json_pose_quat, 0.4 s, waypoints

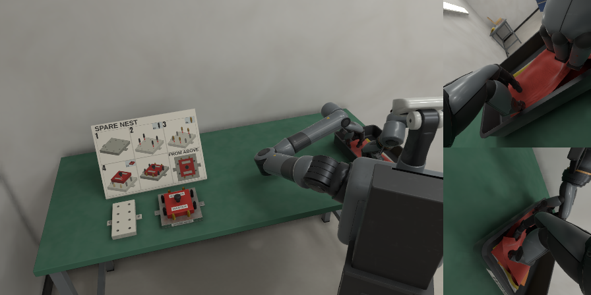R 463 65 865, 16 -30 -94, 59 79 -16, 17, tips 17 23 123, 26 69 125, 6 44 75, -13 40 67. L 584 161 862, 8 -7 -99, -62 78 -10, 10, tips 16 -28 124, 25 -64 125, 6 -44 75, -13 -40 67. Base. Camera -802 129 1778, 73 36 -58, 41 -91 -6
{"right": {"position": [0.463, 0.065, 0.865], "rotation": [0.122, 0.297, 0.939, -0.123], "gripper": 0.017, "thumb": [0.017, 0.023, 0.123], "index": [0.026, 0.069, 0.125], "middle": [0.006, 0.044, 0.075], "ring": [-0.013, 0.040, 0.067]}, "left": {"position": [0.584, 0.161, 0.862], "rotation": [0.024, -0.328, 0.943, -0.045], "gripper": 0.010, "thumb": [0.016, -0.028, 0.124], "index": [0.025, -0.064, 0.125], "middle": [0.006, -0.044, 0.075], "ring": [-0.013, -0.040, 0.067]}, "base": [0.000, 0.000, 0.000]}

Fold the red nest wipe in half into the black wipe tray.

{"right": {"position": [0.460, 0.065, 0.937], "rotation": [0.031, 0.358, 0.932, -0.048], "gripper": 0.016, "index": [0.025, 0.069, 0.125], "middle": [0.006, 0.044, 0.074]}, "left": {"position": [0.590, 0.156, 0.935], "rotation": [0.002, -0.328, 0.945, 0.001], "ring": [-0.013, -0.041, 0.067]}}
